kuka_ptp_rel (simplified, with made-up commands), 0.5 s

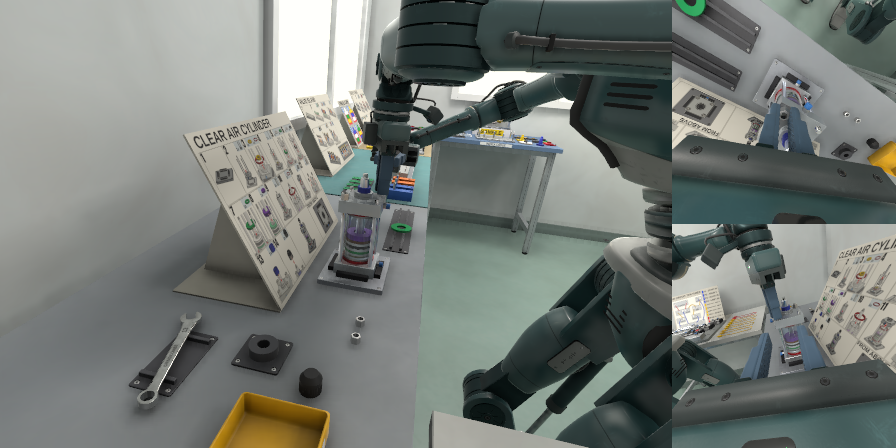R joints 39 70 -66 85 -6 70 -117, 424 -256 967, 12 99 -1, 99 -12 0, 34. L joints 89 -1 -94 81 -91 86 -81, 418 -92 951, 1 0 -100, -28 96 0, 12. Torso joints 415. Base. Camera 376 608 1143, 16 -92 -37, -98 -20 7

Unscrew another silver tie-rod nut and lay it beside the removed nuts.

R: PTP_REL {A1 0.00, A2 0.02, A3 0.00, A4 0.06, A5 0.00, A6 -0.04, A7 0.00}
L: PTP_REL {A1 -0.24, A2 0.06, A3 0.33, A4 0.16, A5 -0.51, A6 0.39, A7 62.68}
L: GRIP(0.0)
